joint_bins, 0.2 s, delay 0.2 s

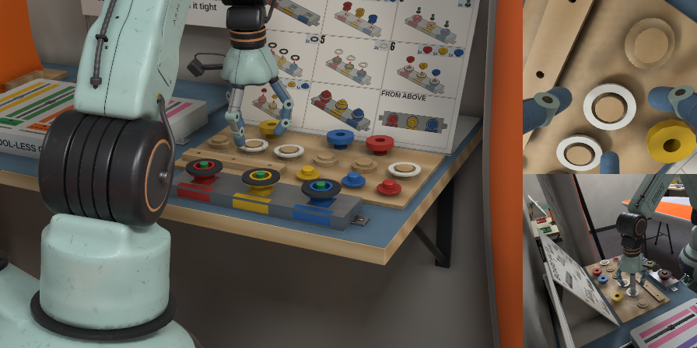R joints -29 26 95 -6 50 17, 436 248 897, 0 0 -100, 96 26 0, 71, tips 0 -43 146, 37 22 146, -38 22 146. Torso joints 212. Camera -546 -739 1431, 65 64 -41, 69 -72 -4

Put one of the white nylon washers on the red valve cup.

128 131 130 128 123 128 110 128 130 128 126 127 128 130 127 128 128
